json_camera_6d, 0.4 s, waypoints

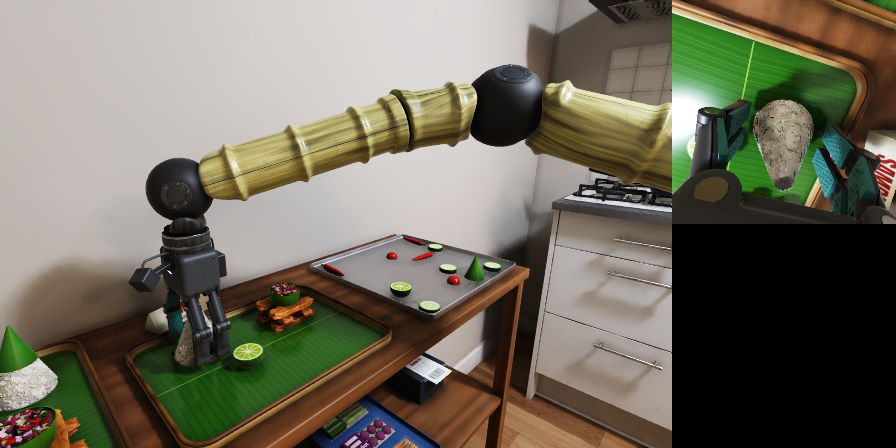R -211 176 570, 0 96 27, -69 -19 70, 83. Camera 1195, 0 -97 -26
{"arm": {"position": [-0.211, 0.176, 0.570], "rotation": [-0.727, 0.184, -0.662, -0.687, -0.192, 0.701], "gripper": 0.083}}

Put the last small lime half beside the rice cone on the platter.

{"arm": {"position": [-0.173, 0.110, 0.575], "rotation": [-0.733, 0.182, -0.656, -0.681, -0.194, 0.707], "gripper": 0.083}}
